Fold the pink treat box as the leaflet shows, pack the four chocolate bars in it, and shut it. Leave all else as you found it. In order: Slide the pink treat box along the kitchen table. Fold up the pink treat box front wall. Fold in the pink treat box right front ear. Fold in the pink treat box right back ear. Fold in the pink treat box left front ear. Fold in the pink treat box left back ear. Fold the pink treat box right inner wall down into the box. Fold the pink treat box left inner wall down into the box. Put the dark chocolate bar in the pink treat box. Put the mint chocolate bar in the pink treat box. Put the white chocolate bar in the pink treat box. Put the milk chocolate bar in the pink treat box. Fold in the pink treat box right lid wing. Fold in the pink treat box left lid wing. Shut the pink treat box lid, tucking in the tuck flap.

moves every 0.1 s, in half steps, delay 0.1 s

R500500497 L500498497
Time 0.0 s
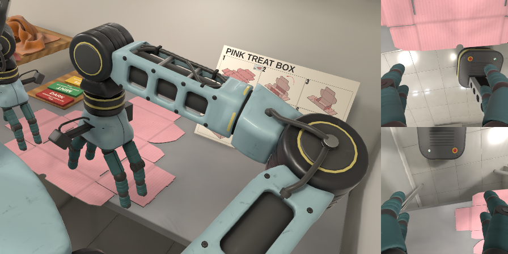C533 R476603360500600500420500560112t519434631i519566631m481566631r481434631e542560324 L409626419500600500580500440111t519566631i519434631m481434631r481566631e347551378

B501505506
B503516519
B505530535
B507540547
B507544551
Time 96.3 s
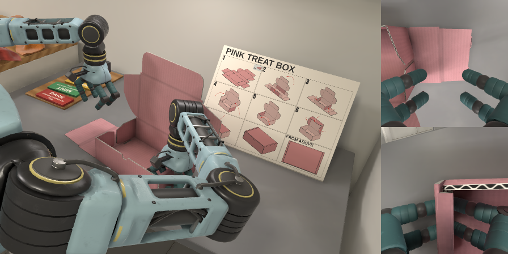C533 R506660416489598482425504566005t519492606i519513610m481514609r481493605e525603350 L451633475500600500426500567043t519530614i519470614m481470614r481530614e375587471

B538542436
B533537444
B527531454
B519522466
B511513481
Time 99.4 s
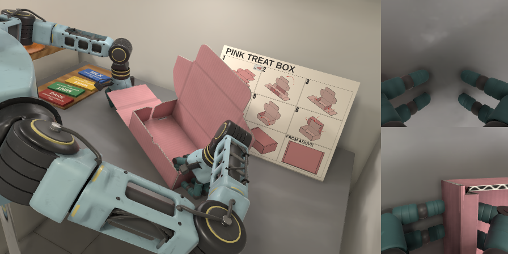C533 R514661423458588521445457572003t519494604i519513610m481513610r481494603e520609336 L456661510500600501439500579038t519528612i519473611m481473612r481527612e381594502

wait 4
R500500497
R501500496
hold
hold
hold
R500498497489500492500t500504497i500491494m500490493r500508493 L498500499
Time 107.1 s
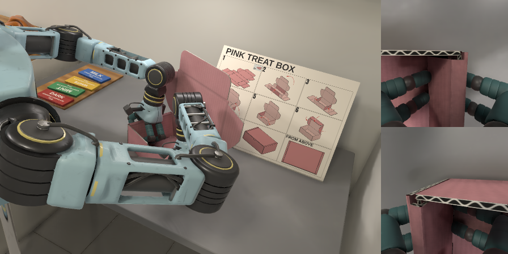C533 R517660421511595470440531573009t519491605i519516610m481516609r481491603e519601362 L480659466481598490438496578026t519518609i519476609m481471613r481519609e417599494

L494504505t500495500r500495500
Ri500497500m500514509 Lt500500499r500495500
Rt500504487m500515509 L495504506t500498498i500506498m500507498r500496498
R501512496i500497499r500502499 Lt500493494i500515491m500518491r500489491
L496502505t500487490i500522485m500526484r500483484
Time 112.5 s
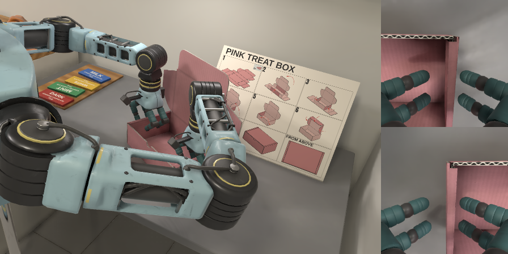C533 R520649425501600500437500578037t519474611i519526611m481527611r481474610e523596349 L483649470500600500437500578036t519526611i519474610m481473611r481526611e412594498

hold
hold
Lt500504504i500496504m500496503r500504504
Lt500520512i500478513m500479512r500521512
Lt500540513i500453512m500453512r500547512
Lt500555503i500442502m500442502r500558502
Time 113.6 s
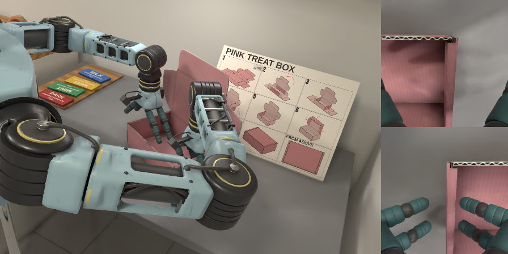C533 R519649425501600500437500578037t519474611i519526611m481527611r481474610e523596349 L483649470500600500437500578111t519592615i519406613m481406613r481594613e412594498

R499472494502498501500 L493472500t500487508i500513508m500513508r500487508
R501430488503496500500 L486428499t500487508
R514404475511480498500 L459410512t500487508i500512507m500512507r500488507
R532404461524460498500 L424424531t500495503i500511507m500511507r500489507
R548420449535442496500 L396454549t500496503i500505503m500505503r500495503e397476528
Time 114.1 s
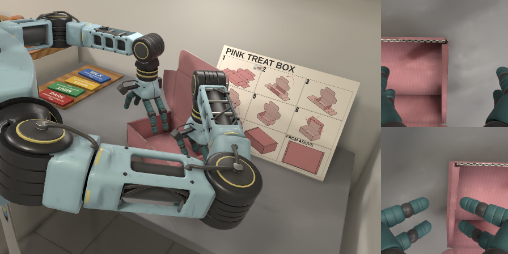C533 R522637423501600506431496572037t519474611i519526611m481527611r481474610e525592343 L478638472501600500437500578111t519578624i519420622m481419622r481581622e407590500

R560438443541432496500 L377480561502498501500i500505504m500505504r500495504e369480525
R566450442544428495500 L368498566500494503500t500496502i500505502m500505502r500495502
R568458446545426494500 L366508569500488503500t500488505i500517507m500517507r500483507
R571460455546428492500e478494406 L364514568500482503500t500500501i500501501m500501501r500499501
R573464469550430490500e480496430 L364518568500478503500t500502499
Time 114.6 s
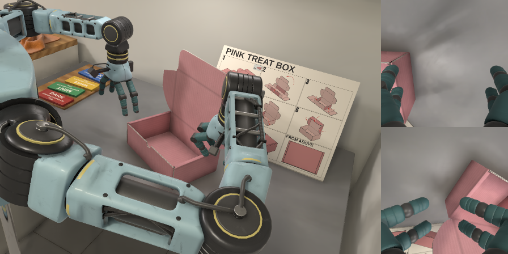C533 R534626413494594534405484528037t519474611i519526611m481527611r481474610e522590321 L454636485501600500434500575111t519569628i519432629m481432628r481568628e379587503

R577466490554432488500 L363520567500476503500i500493497
R580468510556434485500 L363520567499474502500
R584470525560438483500 L364520568499472502500
R585472533562440481500 L364520568500472503500
R567480530552452484500 L364520565502472501500
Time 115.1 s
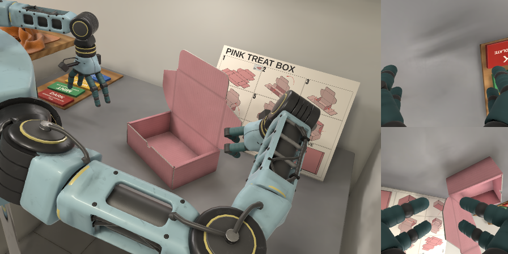C533 R550620415479577561403491478037t519474611i519526611m481527611r481474610e521593318 L427641500501600500421501562111t519575626i519425626m481425626r481575626e351582493

R543488520 L364520565502474501500
R518496509516486495500 L364518565502474501500e422472424
L364518565502472501500e432480427
L391514553502478501500e452488444
L432508531e475488466
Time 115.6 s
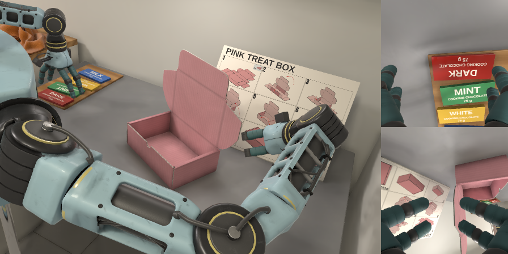C533 R555618417474568568407500464037t519474611i519526611m481527611r481474610e522595322 L401644513501600500412501547111t519575626i519425626m481425626r481575626e334576478

Re500498500 L468504513e492494487
hold
hold
hold
L498504499
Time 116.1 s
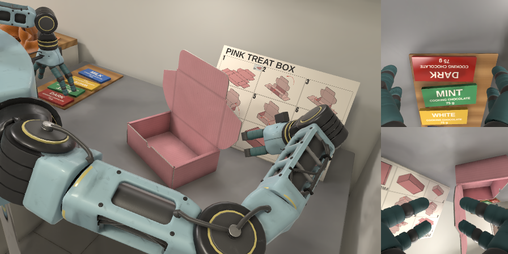C533 R555618417474568568407500465037t519474611i519526611m481527611r481474610e522594321 L397645515500600500410500544111t519575626i519425626m481425626r481575626e332575476

R498498499 L500522500
L502544504
L502560504
L500564500
L500548497500500500500
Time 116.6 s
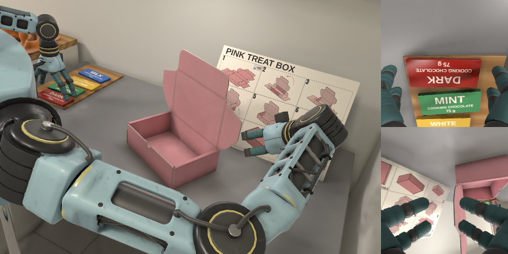C533 R555618418474568568406500465037t519474611i519526611m481527611r481474610e522594321 L398653515500600500410500545111t519575626i519425626m481425626r481575626e334576479

hold
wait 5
L500498500
hold
hold
Lt500497503i500505503m500507504r500493504
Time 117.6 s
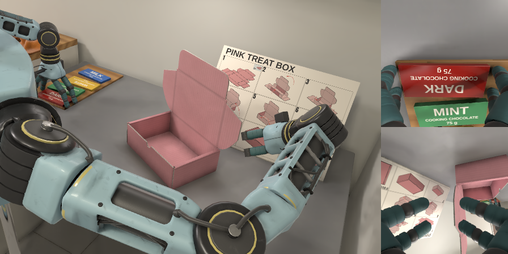C533 R555618418474568568406500465037t519474611i519526611m481527611r481474610e522594321 L398657515500600500410500544111t519575626i519425626m481425626r481575626e335576480

L500500497
Lt500496503
L498502499t500492504i500505503m500507503r500493503
Lt500491503m500507503r500493503
Li500505503m500502501
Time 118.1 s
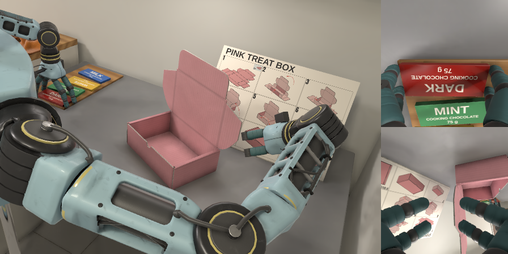C533 R555618417474568568406500465037t519474611i519526611m481527611r481474610e522594321 L398656515500600500410500545111t519569629i519429628m481429629r481570629e335576480

Lt500496502i500504502m500505502r500496502
Lt500493503i500511504m500513505r500490504
Lt500489504i500519506m500520506r500483505
L500498497t500486504i500521506m500522506r500480505
L504462495498502499500m500521506r500481505
L516424489498504499500t500487504i500518505
L548412473500510500500
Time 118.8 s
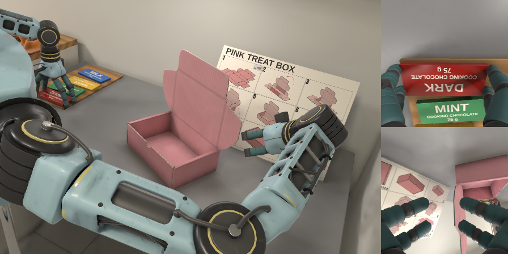C533 R555618418474568568407500465037t519474611i519526611m481527611r481474610e522594321 L399650515500600500411500546111t519568630i519431629m481431629r481568630e334575479

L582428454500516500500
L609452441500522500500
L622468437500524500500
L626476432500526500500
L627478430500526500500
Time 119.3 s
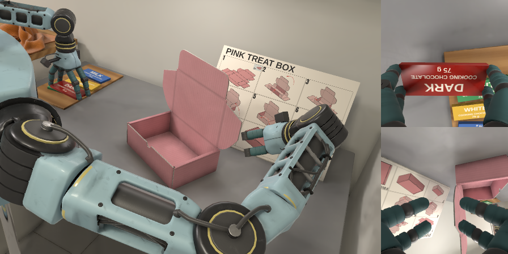C533 R555618418474568568406500465037t519474611i519526611m481527611r481474610e522594321 L419641505499600500418499557111t519568630i519431629m481431629r481568630e344579489

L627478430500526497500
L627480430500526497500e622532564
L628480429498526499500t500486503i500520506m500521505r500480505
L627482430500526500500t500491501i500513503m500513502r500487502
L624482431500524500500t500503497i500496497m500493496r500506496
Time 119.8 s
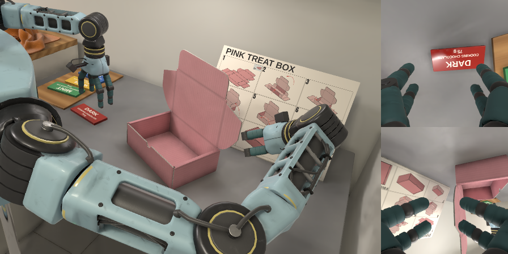C533 R555618418474568568406500465037t519474611i519526611m481527611r481474610e522594321 L447637489499600500431499572082t519551634i519453636m481454636r481546635e369586501

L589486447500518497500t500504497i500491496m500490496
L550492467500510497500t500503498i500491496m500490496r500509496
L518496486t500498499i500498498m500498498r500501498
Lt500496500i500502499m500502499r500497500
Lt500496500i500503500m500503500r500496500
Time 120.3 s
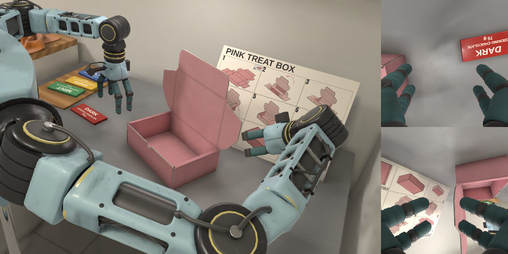C533 R555618417474568568406500465037t519474611i519526611m481527611r481474610e522594321 L456636484500600500435500576091t519553631i519445631m481446631r481554631e382588503

Lt500496500i500504500m500504500r500495500
L497500500t500503500i500497500m500496500r500504500
L481502508500498500500t500517498i500484498m500484498r500517498
L460504520500494500500t500524494i500478494m500477494r500524494
L459504522
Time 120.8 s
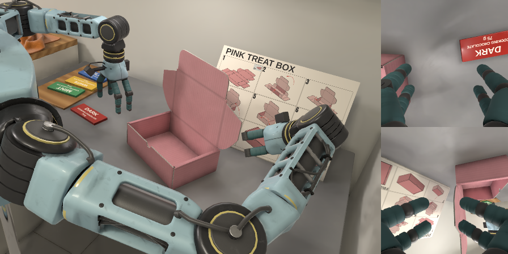C533 R555618417474568568407500465037t519474611i519526611m481527611r481474610e522594321 L454636485500600500434500575111t519565630i519436630m481436630r481564630e379587503

hold
L486500505500498500500t500504499r500505498
hold
Li500499500
hold
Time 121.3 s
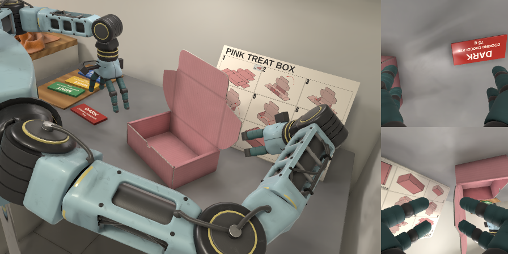C533 R555618417474568568407500465037t519474611i519526611m481527611r481474610e522594321 L450637487500600500433500574111t519575626i519425626m481425626r481575626e376587502

hold
hold
hold
L497500500
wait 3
L462518521495490504500
L426538542490482507500
L397554558486474509500
L391558559486474509500
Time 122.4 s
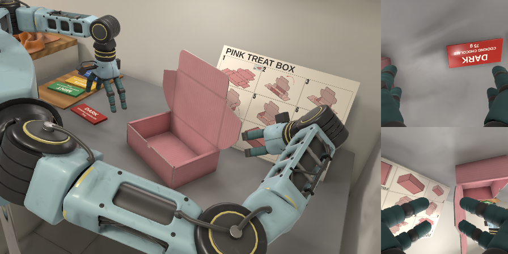C533 R555618417474568568407500465037t519474611i519526611m481527611r481474610e522594321 L444640491498600496429501570111t519575626i519425626m481425626r481575626e367587500

L418542543490480507500
L452524524
hold
hold
hold
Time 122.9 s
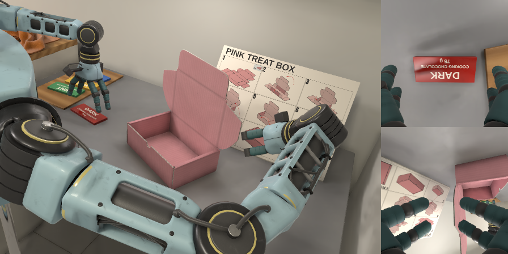C533 R555618418474568568406500465037t519474611i519526611m481527611r481474610e522594321 L432647498495599490422502562111t519575626i519425626m481425626r481575626e358585497

hold
L498522496508498496500
L498544496516498492500
L498560496516498492500
L498562496
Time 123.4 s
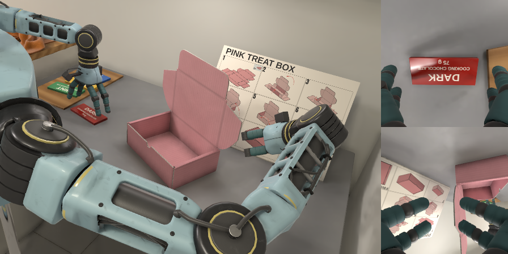C533 R555618418474568568407500465037t519474611i519526611m481527611r481474610e522594321 L431653498497600496421500561111t519575626i519425626m481425626r481575626e357586497

L498546496
hold
hold
Lt500499500
hold
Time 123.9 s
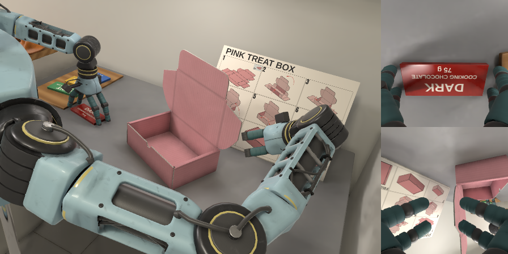C533 R555618417474568568406500465037t519474611i519526611m481527611r481474610e522594321 L432658497498600499421499561111t518576625i519425626m481425626r481575626e358587497

hold
L497504500t500494504i500505503m500504503r500495503
L497506500t500495503
Lt500494504i500505503m500505503
Lt500492504i500505503m500506503r500496503
Li500505502m500506503r500496502
Lt500491504i500501500m500506503r500495502
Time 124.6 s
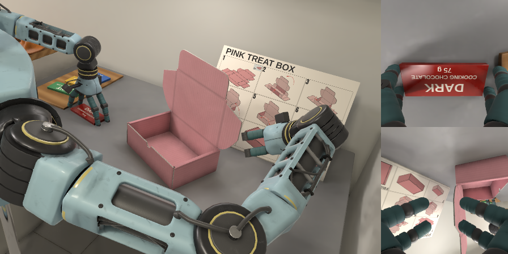C533 R555618417474568568407500465037t519474611i519526611m481527611r481474610e522594321 L432658497497600499421498561111t518575626i519430629m481429629r481569629e358587497

Lm500506503r500499501
Lm500501500r500499500
Li500499500
L498500499t500493504
L504462498498502496500i500499500
L513424492498504496500t500495502i500505502m500506503r500495502
L542404477498510496500t500492503i500513505m500513505r500487505
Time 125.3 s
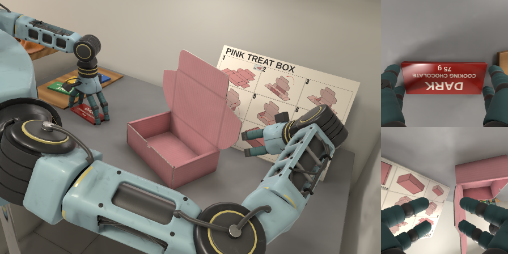C533 R555618418474568568407500465037t519474611i519526611m481527611r481474610e522594321 L432654497498600499421499562111t518569630i519429628m481430629r481569629e358586497

L571410458500518497500t500489503i500520506m500520506r500480506
L598426446501524498500t500497502i500503502m500502501r500494501e601508535
L611440438501528498500t500494500i500503499m500502499e622512534
L619450434504526498500i500499498m500499498r500503497e634508528
L618460429502524497500t500497499r500500498
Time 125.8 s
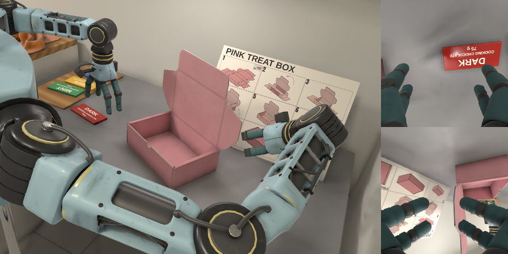C533 R555618418474568568406500465037t519474611i519526611m481527611r481474610e522594321 L450639488499600499431500573103t518560631i519440632m481441632r481558632e376588502

L617472423t500496500i500503499m500503499r500498499
L618482419501510498500t500495500i500504500m500504500r500496500
L618490416t500495500i500504500m500504500r500495500
L617496413t500495500i500505500m500504500r500495500
L616498412t500495500m500504500r500495500
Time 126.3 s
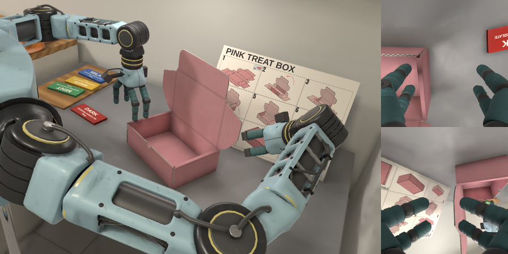C533 R555618417474568568406500465037t519474611i519526611m481527611r481474610e522594321 L474635472499600500437499578092t518554631i519445631m481445631r481553631e405590501

L615500413t500495500i500504500m500504500r500495500
L615500413t500495500i500504500m500504500r500495500e624498438
L610500420t500495500i500505500m500504500r500495500e612490434
L580498440t500495500m500504500r500495500e579492447
Lt500495500i500505500m500504500r500495500
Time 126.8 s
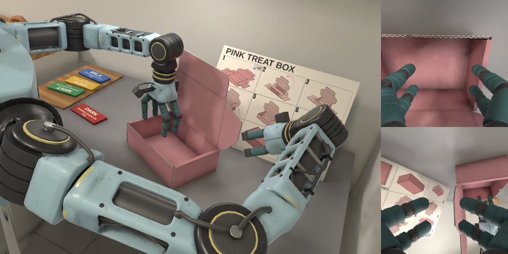C533 R556618417474568568406500465037t519474611i519526611m481527611r481474610e522594321 L497635455499600501437499578078t518546631i519451631m481451631r481546631e429589489

Lt500495500i500505500m500504500r500495500
Lt500495500i500505500m500504500r500495500
Lt500495500i500505500m500504500r500495500
Lt500495500i500505500m500504500r500495500
L498500499t500495500i500505500m500505500r500495500
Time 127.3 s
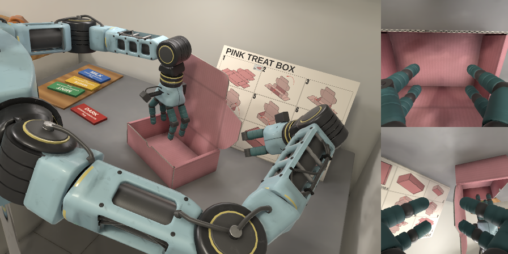C533 R555618417474568568407500465037t519474611i519526611m481527611r481474610e522594321 L498635454500600500437499578065t518539631i519457631m481456631r481540631e430589487

Lt500495500i500505500r500495500
L497500500t500495500i500505500m500505500r500495500
Lt500495500i500505500m500505500r500495500
Lt500495500i500505500m500505500r500495500
Lt500495500i500505500m500505500r500495500
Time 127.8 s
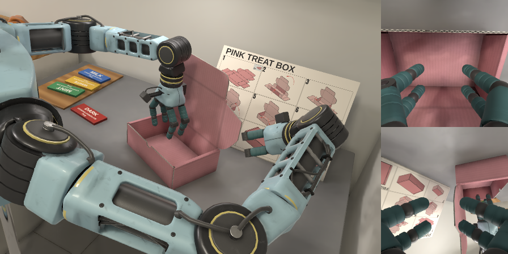C533 R555618417474568568407500465037t519474611i519526611m481527611r481474610e522594321 L499635454500600500437499578050t518531631i519464631m481463631r481533631e430589487

Lt500495500i500505500m500505500r500495500
Lt500495500i500505500m500505500r500495500
Lt500495500i500505500m500505500r500495500
Lt500495500i500505500m500505500r500495500
Lt500495500i500505500m500505500r500495500
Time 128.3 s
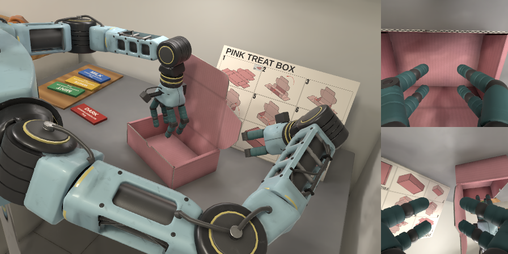C533 R555618417474568568407500465037t519474611i519526611m481527611r481474610e522594321 L499635454500600500437499578038t518524631i519470631m481469631r481527631e430589487

Lt500495500i500505500m500505500r500495500
Lt500495500i500505500m500506500r500495500
Lt500495500i500505500m500506500r500495500
Lt500495500i500506500m500506500r500495500
Lt500495500i500505500m500506500r500495500
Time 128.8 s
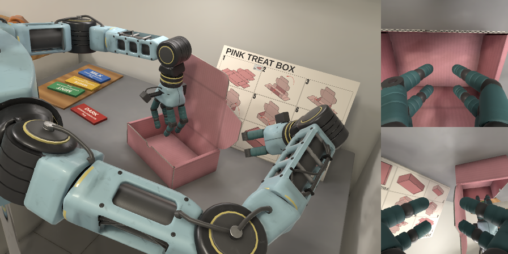C533 R555618417474568568407500465037t519474611i519526611m481527611r481474610e522594321 L499635454500600500437499578023t518517631i519477631m481476631r481520631e430589487

Lt500495500i500505500m500506500r500495500
Lt500495500i500505500m500506500r500495500
Lt500495500i500505500m500506500r500495500
Lt500495500i500505500m500506500r500495500
Lt500495500i500505500m500506500r500495500
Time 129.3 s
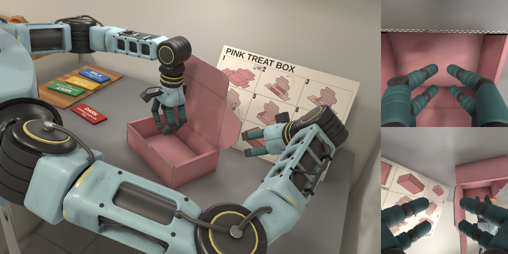C533 R555618417474568568406500465037t519474611i519526611m481527611r481474610e522594321 L499635454500600500437499578009t518510631i519484631m481484631r481513631e430589487

Lt500495500i500505500m500506500r500495500
L478498509t500514500i500492500m500492500r500510500
L438500526t500525500i500479500m500478500r500523500
L399500542t500534501i500467500m500466500r500535500
L373500553t500540499i500461499m500461499r500540499
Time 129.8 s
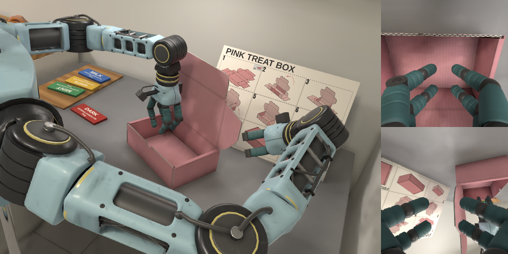C533 R556618417474568569407500465037t519474611i519526611m481527611r481474610e522594321 L492635457500600501437500578041t518528632i519471632m481471632r481528632e424590492

L363500557t500539498i500460497m500459497r500541497
L359500559t500535493i500465493m500465493r500535493
L359500559i500477494r500523494
L357500558m500488495e350486527
L361504563499498502500
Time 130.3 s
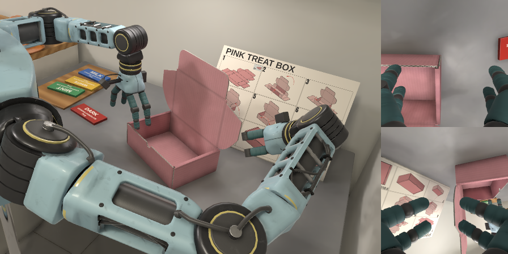C533 R555618417474568568407500464037t519474611i519526611m481527611r481474610e522594321 L465635469501600501437500578111t518574626i519427627m481427626r481573627e396590502

L367514571498492503500
L377526581498484503500
L389538592498478503500
L399548599498472503500
L405552604498470503500
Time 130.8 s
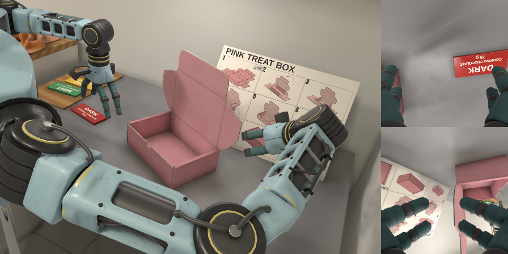C533 R555618417474568568407500464037t519474611i519526611m481527611r481474610e522594321 L440642487500600498428501569111t518575626i519426626m481425626r481574626e366587500

L419546592499472504500
L446530562
hold
hold
L496500502
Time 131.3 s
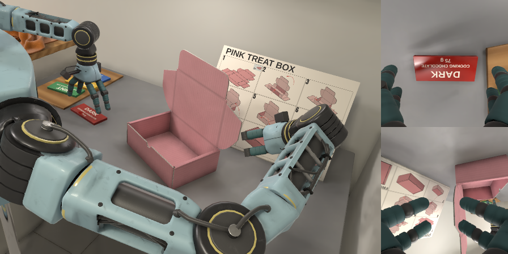C533 R555618418474568568406500465037t519474611i519526611m481527611r481474610e522594321 L432647497499600498421501562111t518575626i519426626m481425626r481574626e356584496

hold
hold
L500526500502500497500i500503501m500502501r500497501
L504552501505500496500t500495502i500511504m500509504r500489504
L504564501t500499501i500505502m500504502r500495502
L502558501t500493503i500512505m500512505r500488505
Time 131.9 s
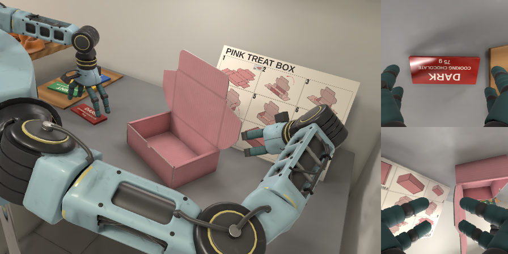C533 R555618418474568568406500465037t519474611i519526611m481527611r481474610e522594321 L432654498500600500421500562111t518572627i519432629m481431628r481568629e357586496

L500538500t500502500i500494498m500496499r500506498
Lm500495498
Li500492497m500493497r500507497
Li500496498
Li500499499m500498499r500501499
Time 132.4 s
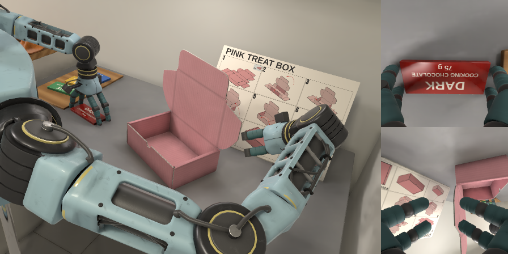C533 R555618418474568568406500465037t519474611i519526611m481527611r481474610e522594321 L432658498500600500421500562111t518574627i519426626m481426627r481574626e357587497

hold
Lt500494503i500506503m500506503r500495503
Li500504503r500496503
Lt500494503
Lt501500500i500504503m500504503r500495503
Li500506503m500499500r500494503
Li500502500r500497501
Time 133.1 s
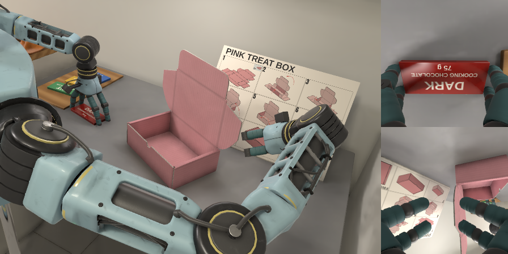C533 R555618417474568568406500465037t519474611i519526611m481527611r481474610e522594321 L432658498500600500421500562111t519571629i519430629m481429629r481570629e357587497

Lt500493503i500511504m500509503r500490504
Lt500487505i500521506m500520506r500479506
Lt500482505i500530507m500528507r500471507
hold
hold
L498502499r500472506
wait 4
L498488499
L500470497
L504436491500502500500
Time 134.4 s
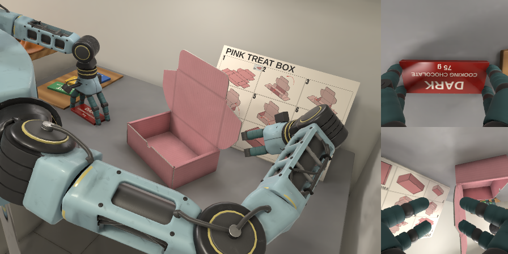C533 R555618418474568568407500465037t519474611i519526611m481527611r481474610e522594321 L432656498500600500421500562111t519568630i519432630m481431630r481568630e357586496

L516408479500506500500
L536406452500514500500
L559422427500522500500
L575440409500528500500e595512533
L584452401500528500500
